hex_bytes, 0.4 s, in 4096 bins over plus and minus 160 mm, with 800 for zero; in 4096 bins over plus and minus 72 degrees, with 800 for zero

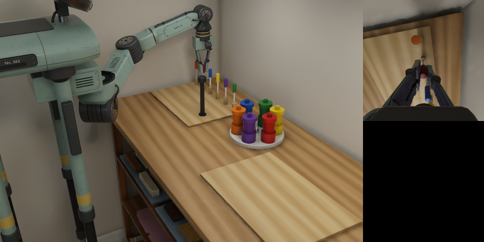R 77 635 1773, 0 100 0, 96 0 27, 13. Base. Camera 747, -2 45 89, 100 3 0

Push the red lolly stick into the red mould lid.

800800743800800800EA5800800800
